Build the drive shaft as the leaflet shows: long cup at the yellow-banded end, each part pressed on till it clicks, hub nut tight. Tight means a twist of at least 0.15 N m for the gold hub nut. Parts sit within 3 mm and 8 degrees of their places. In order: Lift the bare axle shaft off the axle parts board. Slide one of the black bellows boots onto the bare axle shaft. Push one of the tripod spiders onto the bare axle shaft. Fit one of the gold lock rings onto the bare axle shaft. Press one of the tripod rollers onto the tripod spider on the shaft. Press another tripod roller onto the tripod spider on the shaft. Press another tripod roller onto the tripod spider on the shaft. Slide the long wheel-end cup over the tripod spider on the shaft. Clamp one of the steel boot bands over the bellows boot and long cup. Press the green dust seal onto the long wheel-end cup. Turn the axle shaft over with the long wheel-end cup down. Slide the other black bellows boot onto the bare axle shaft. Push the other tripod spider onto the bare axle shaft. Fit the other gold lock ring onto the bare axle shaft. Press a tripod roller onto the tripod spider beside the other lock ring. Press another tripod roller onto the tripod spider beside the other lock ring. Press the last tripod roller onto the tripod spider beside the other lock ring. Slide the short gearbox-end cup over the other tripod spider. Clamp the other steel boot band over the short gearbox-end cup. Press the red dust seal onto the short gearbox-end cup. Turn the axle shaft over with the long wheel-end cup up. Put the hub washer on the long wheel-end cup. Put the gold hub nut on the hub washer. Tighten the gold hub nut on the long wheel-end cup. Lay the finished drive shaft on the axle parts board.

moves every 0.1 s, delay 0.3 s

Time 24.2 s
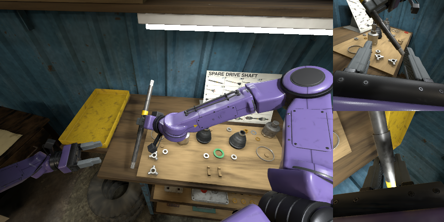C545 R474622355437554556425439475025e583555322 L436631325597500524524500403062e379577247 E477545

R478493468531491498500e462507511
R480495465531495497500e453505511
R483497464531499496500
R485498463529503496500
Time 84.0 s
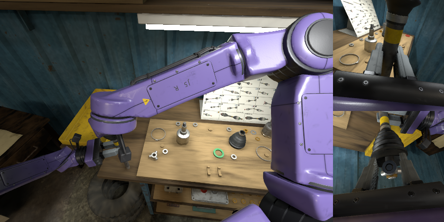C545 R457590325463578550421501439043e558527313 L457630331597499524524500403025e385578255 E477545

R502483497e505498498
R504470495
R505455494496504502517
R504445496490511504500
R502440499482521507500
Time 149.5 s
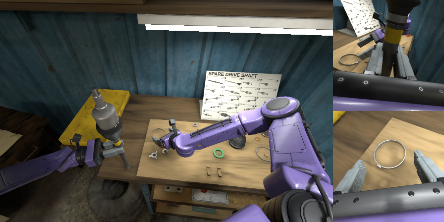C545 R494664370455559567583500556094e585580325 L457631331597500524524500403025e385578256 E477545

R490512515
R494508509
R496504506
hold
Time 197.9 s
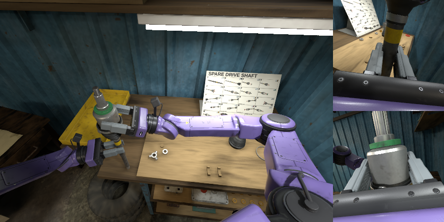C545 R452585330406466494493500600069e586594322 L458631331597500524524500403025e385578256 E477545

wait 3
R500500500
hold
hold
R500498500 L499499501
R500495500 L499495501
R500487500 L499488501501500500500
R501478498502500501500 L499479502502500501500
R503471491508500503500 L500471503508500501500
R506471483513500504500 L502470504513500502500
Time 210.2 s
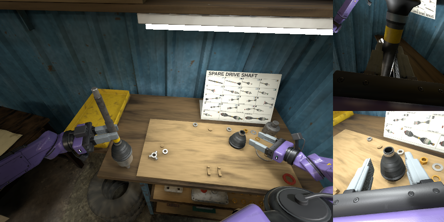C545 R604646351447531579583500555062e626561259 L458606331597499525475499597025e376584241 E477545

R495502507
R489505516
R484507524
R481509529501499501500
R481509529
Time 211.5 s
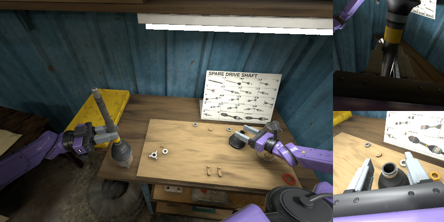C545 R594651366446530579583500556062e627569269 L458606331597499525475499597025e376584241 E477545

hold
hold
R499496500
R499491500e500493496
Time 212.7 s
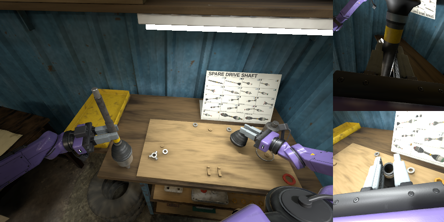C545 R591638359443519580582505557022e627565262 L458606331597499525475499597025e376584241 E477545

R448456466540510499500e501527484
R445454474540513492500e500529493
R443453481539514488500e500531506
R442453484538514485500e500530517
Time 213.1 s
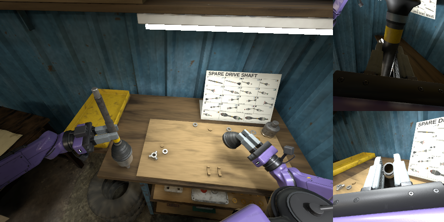C545 R577625343446480582584497554022e627570250 L458606331597499525475499597025e376584242 E477545

R441454488538514483500e501528528
R440455491537514481500e499524541
R440455493537513480500e497517552
R439456495537513479500
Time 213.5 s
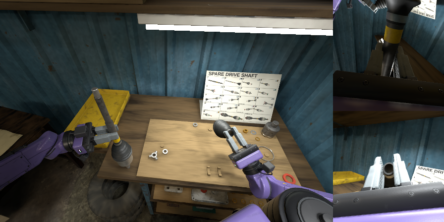C545 R559611337454453575588467533022e627580250 L458606331597499525475499597025e376584241 E477545

R438456496537512479500
R437456497538510480500
R437457498539508481500
R436458500539507481500
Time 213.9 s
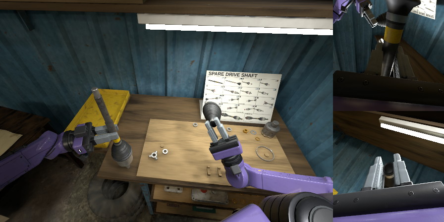C545 R536593334451432555578438492022e626587267 L458606331597499525475499597025e376584241 E477545

R436459501540506481500
R435459501540505482500
R436460501541502484500
R435460502541499486500
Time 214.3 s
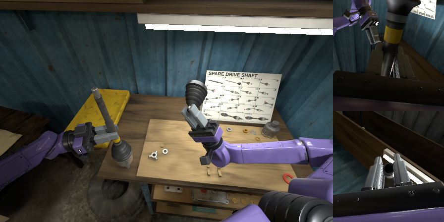C545 R514578333439425526560435453022e619580293 L458606331597499525475499597025e376584241 E477545

R435460503541495487500
R435460504541492487500
R436461505540491487500
R438464504538491488500
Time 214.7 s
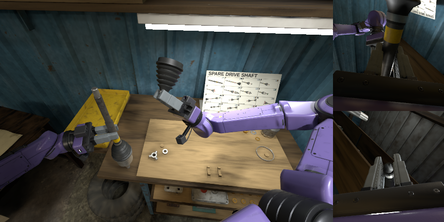C545 R495566334427432496548452427022e605565310 L458606331597499525475499597025e376584241 E477545

R444472501532493490500
R451481496524494493500
R460492491514497495500e462482503
R469500488e473489502
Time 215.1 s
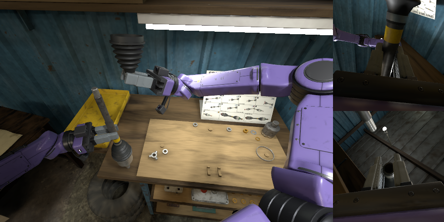C545 R470551335421458456553488416022e585549319 L458606331597499525475499597025e376584241 E477545

R480503490
R488503494
R495501497
hold
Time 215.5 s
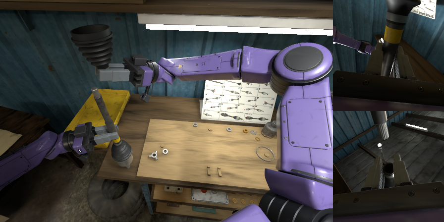C545 R457549332421470446556500417022e570541321 L458606331597499525475499597025e377584241 E477545

R499500500
hold
hold
hold
R498502498
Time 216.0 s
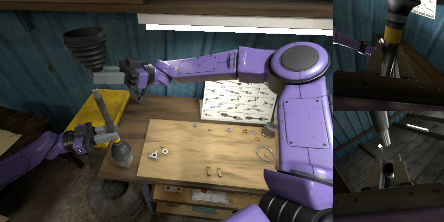C545 R454549331421470447556499417022e568541321 L458606331597499525475499597025e376584241 E477545

R496506496501500500500
R491513492
R488519489501500501500
R488522490
R492521493
R497520497
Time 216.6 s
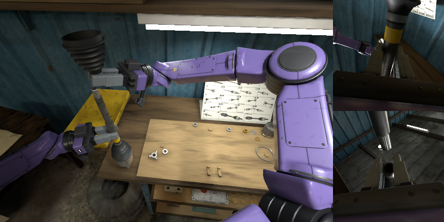C545 R454550330421471447556500417022e567541321 L458606331597499525475499597025e376584241 E477545

R500519499
R500519500
R500519500
R499524500e494507504
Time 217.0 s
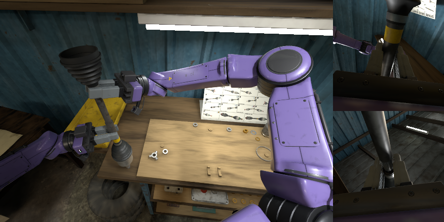C545 R450559327421470446556501417022e564544323 L458606331597499525475499597025e377584241 E477545

R500529500
R500539500
R500543503500500499500
R500542502500500499492
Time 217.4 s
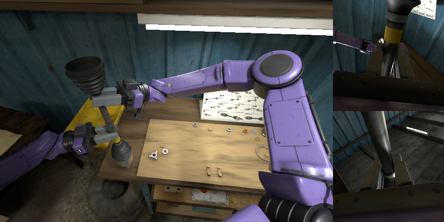C545 R450565327421470447556501417025e563547325 L458606331597499525475499597025e376584241 E477545

R500540500
R500531499
R500521499
R500511500
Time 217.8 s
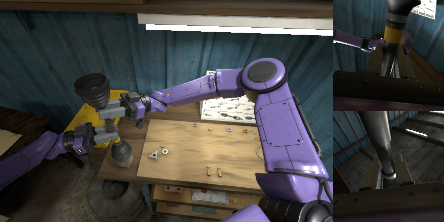C545 R450579327421471446556501417027e560553327 L458606331597499525475499597025e376584241 E477545

hold
hold
hold
hold
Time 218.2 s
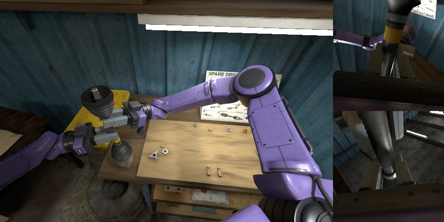C545 R450587327421471447556501417027e558558329 L458606331597499525475499597025e376584241 E477545

hold
R500501500
R500503501
R500505501
R500506501e496503501
R500506500500500501500e497501500
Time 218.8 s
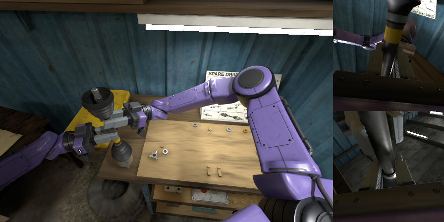C545 R450588327421471447556501417027e558558329 L458606331597499524475499597025e376584241 E477545

R500506500
R500506500
R500507500
R500507500
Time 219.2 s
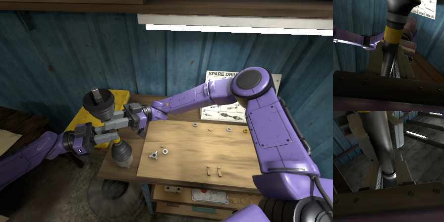C545 R450590327421471446556501417027e557559329 L458606331597499525475499597025e376584241 E477545

R500508500
R500510501
R500513502
R500515502
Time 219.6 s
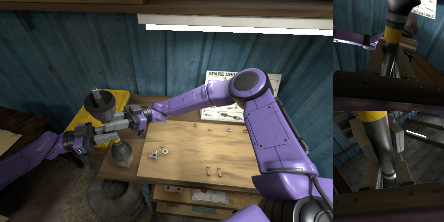C545 R450592327421469446556501417027e556560330 L457606331597499525475499597025e376584242 E477545

R499501502500500499500 L499500502499500499500
hold
hold
hold
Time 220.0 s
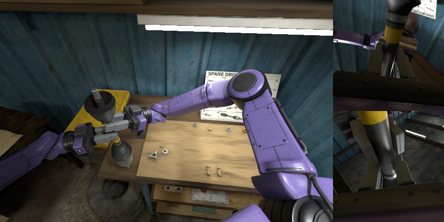C545 R450592327422469446556502417028e556561331 L457606331597499525475498597025e376584242 E477545

hold
hold
R500499500500500500500
R500499500
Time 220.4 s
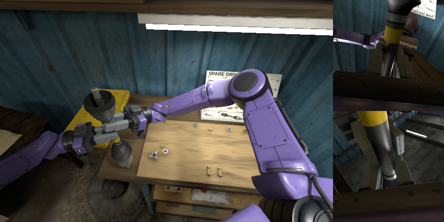C545 R450592327421469446556501417028e557561329 L458606331597499524476499597025e377584241 E477545

hold
hold
R501499499500500500523
hold
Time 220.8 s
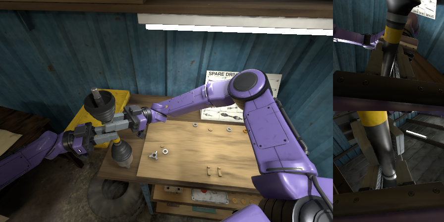C545 R450592327421470446556501417027e557561330 L458606331597499524476499597025e377584241 E477545

hold
hold
hold
R503500503
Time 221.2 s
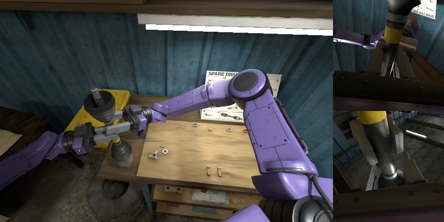C545 R450592327421470446556501417050e557561330 L457606331597499525475499597025e376584241 E477545

R509499506
R520499513
R530499520501500500500
R539500526 L501500500500500500500
R543500530
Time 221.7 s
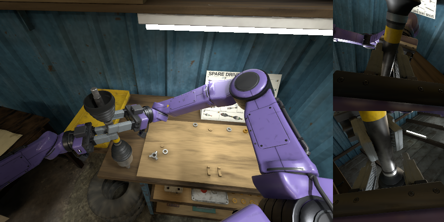C545 R452592328421470446556501417050e558561330 L457606331597499525475499597025e377584241 E477545

R543499531499500500500e524504497
R540499533497501499512e521505497
R525498537489504499500e513510499
R507497543479507498500e503515502
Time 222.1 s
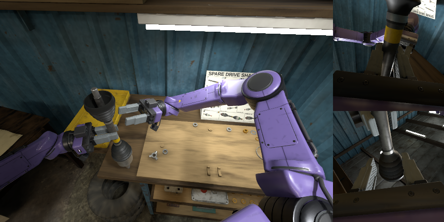C545 R465592337421470446556501417050e566561329 L457606331597499525475499597025e376584241 E477545

R487498549469511498500
R474499554461513497500
R466504554457514496500
R463510553455514496500
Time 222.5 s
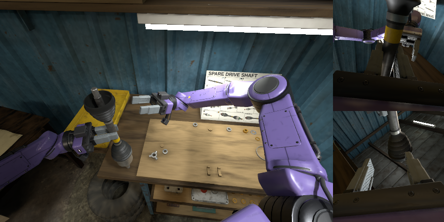C545 R473591351418464456551487415062e571564329 L457606331597499525475499597025e376584241 E477545

R458518547455513494500
R454526541455512492500e472508503
R449535531456511488500
R447545520458511482500
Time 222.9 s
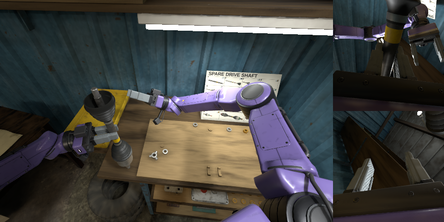C545 R462593370412454491537444426062e566571330 L457606331597499525475499597025e376584241 E477545

R451553508462510475500
R461559499466509469500
R480562494470508465500e479469495
R499563492472508462500
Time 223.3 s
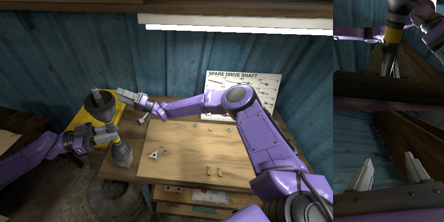C545 R444605381407472523518409462062e556573331 L457606331597499525475499597025e377584241 E477545

R522560491473508461500
R539556490473509462500
R554550486470510464500
R563543481468511467500
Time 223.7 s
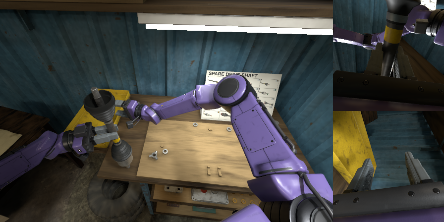C545 R437623380407515533482402493062e548565330 L457606331597499525475499597025e377584241 E477545

R570534475466512471500
R572526467464512474500
R569515458461511478500
R564506451459511481500e536498494
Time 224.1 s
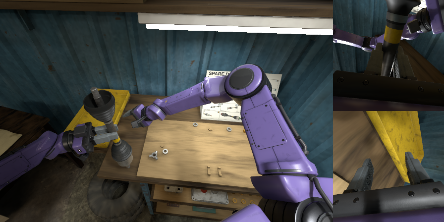C545 R454642375427563529445422530062e553557329 L458606331597499525475499597025e377584241 E477545

R557500448459511485500e531497493
R550500450462511487500
R535509461471508491500
R520520474482505494500
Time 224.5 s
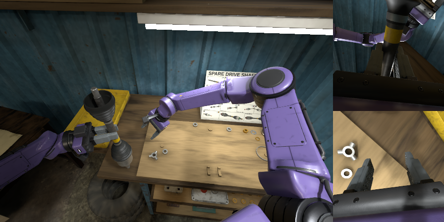C545 R481649360453588498436467569062e569558328 L457606331597499525475499597025e376584241 E477545

R507523486491502497500
R500519494
hold
R499504499
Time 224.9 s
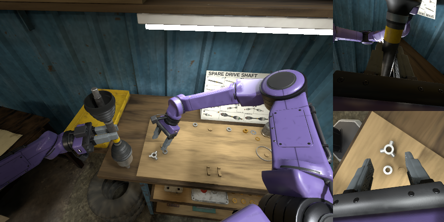C545 R492652347460588475441497581062e576559326 L457606331597499525475499597025e376584241 E477545

hold
hold
hold
R499503500
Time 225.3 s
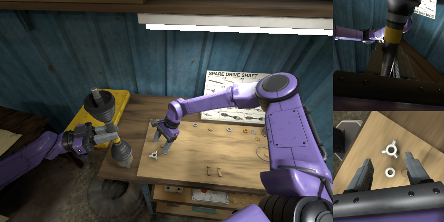C545 R492656346462588472441500581062e575562327 L457606331597499525475499597025e377584241 E477545

R497507498
R493517496
R489525493
R487531491
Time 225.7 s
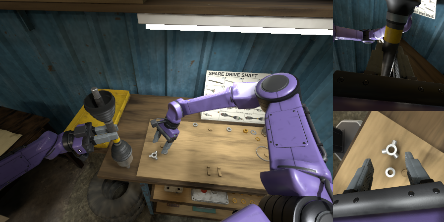C545 R492657346461588472441500581062e575562327 L457606331597499525475499597025e376584241 E477545

R486531491
R488526493501501500500
R491520494
R494513496
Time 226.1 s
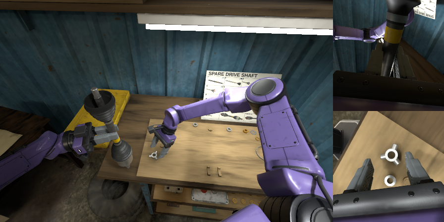C545 R488666343462588472441500581062e570566329 L457606331597499525475499597025e376584241 E477545

R497507498
R499503499
R500501500500500500460
R500501500500500500460
